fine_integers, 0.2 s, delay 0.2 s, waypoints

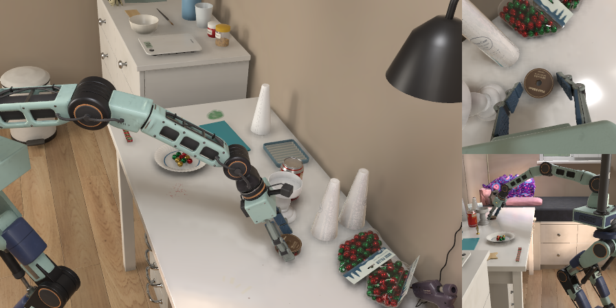R 794 308 22, 49 19 -85, 38 -93 1, 87. Camera 1040 -737 995, -31 77 -56, 91 41 6
79429,30750,2245,-28726,-5691,-8265,8675

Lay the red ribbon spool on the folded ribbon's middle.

79408,30792,2250,-28726,-5688,-8265,6377
